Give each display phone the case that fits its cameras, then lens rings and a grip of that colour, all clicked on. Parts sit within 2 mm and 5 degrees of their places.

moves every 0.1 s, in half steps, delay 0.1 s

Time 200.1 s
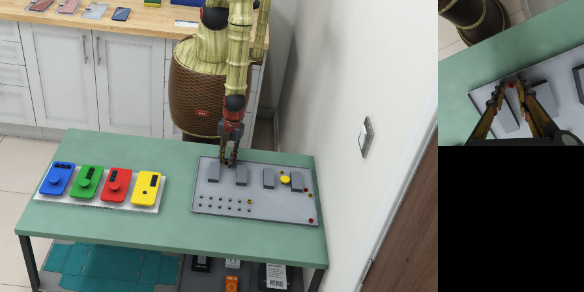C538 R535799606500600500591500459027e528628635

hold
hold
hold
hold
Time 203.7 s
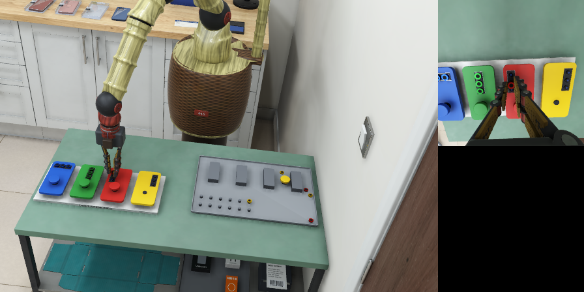C538 R431787568500600500600500494015e466639629

hold
R505496503
hold
R505496503
hold
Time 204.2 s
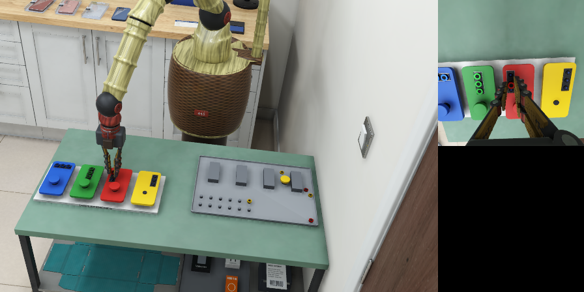C538 R431787568500600500600500494015e466639629

R503496501
R501500502
R501510502
R501516502
R503516501
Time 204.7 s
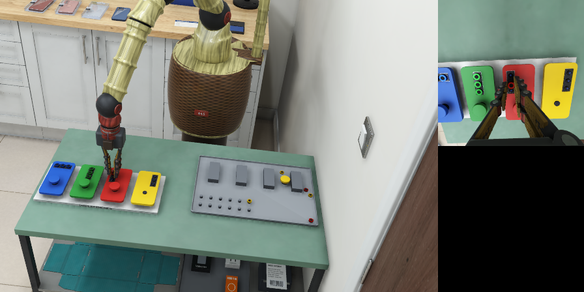C538 R431789568501600500600499494015e466641629

R503512503
R504514505
R506516504
R506514504
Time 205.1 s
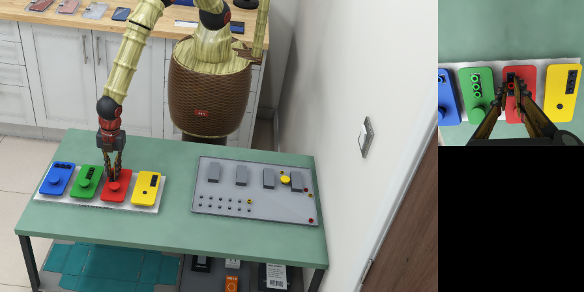C538 R431791568500600499600500494015e466642628

hold
hold
R505508503
R503504503500500500510
R503502503500500500507
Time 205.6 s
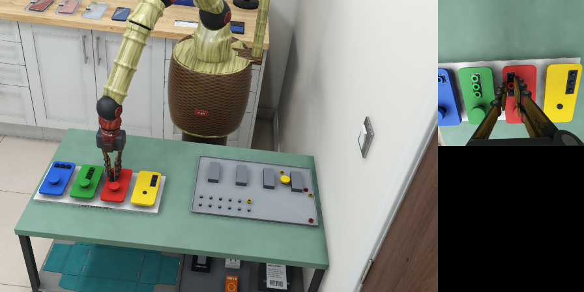C538 R431791568500600500600500494015e466642628

hold
hold
hold
hold
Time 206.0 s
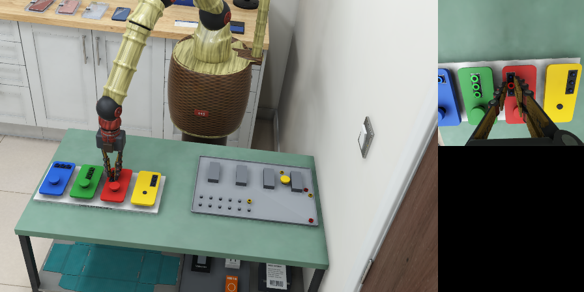C538 R431791568500600500600500494021e466642628

R503500501
R505486503
R509470503500500500506
R538456509
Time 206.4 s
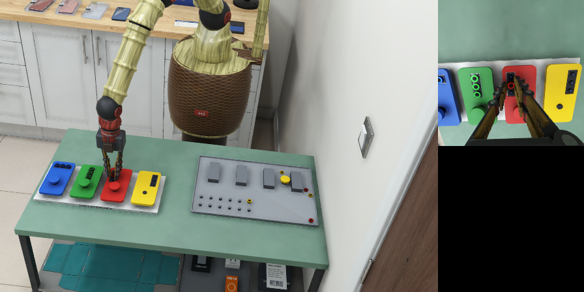C538 R431790568500600500600500494022e466640629

R574456516
R602468522
R610482521
R610494523
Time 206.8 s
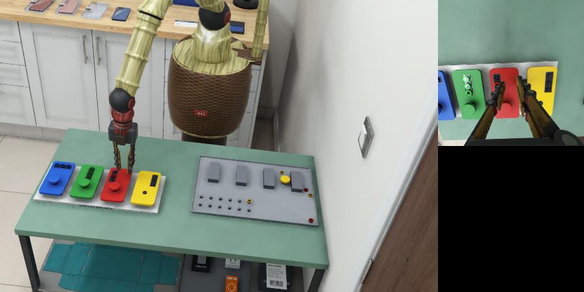C538 R444783570500600499600500494027e474632631

R610498521
R610500523
R610498523
R611496525
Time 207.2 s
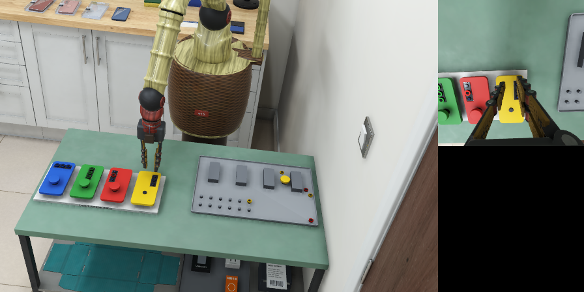C538 R467783575500600500600500494027e487627632

R610496523
R610496523
R610498523
R610498523
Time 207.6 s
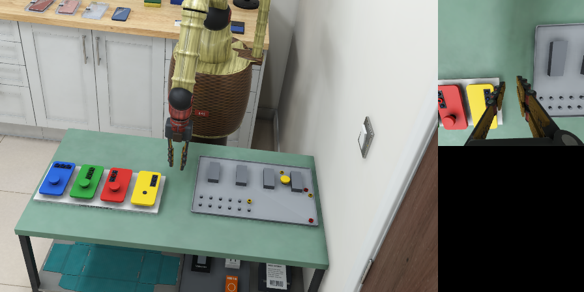C538 R490783580499600500600501494027e500623634

R610498523
R609496524
R609496524
R608498522
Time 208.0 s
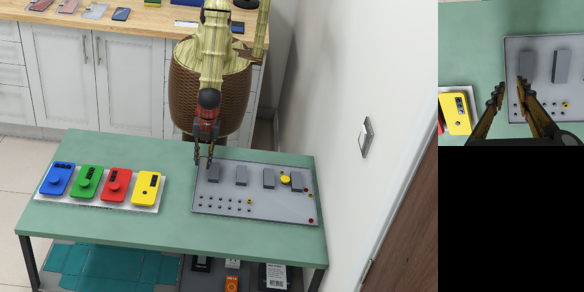C538 R513783584499600500600501494027e513621635

R610498523
R610496521
R610496521
R610496521
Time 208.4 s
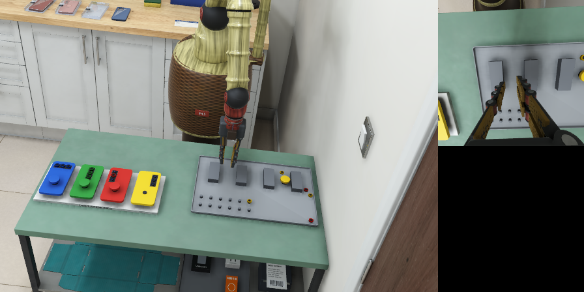C538 R539783589499600500600501494027e530621638

R610496521
R610496521
R610498521
R610502523
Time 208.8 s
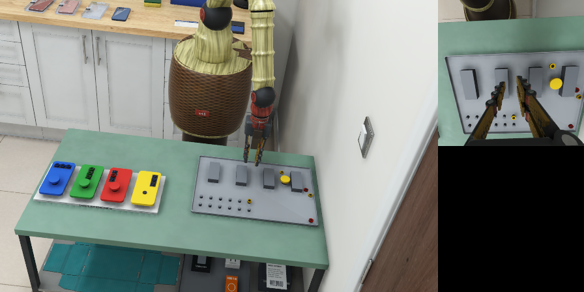C538 R559783593499600500600501494027e540621640

R608506522
R599514521
R587522516
R556526511
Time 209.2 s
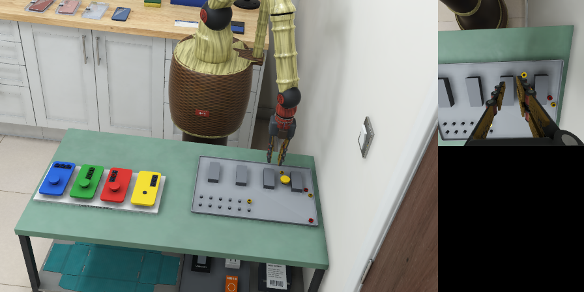C538 R584785598499600500600501494028e556626643

R527524506
R507514502
hold
hold
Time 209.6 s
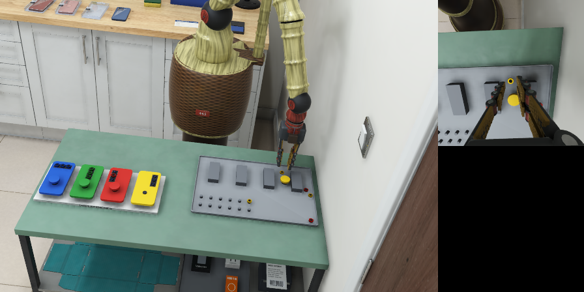C538 R590790599499600500600501494027e559629642

R499496503
hold
hold
R497496503
hold
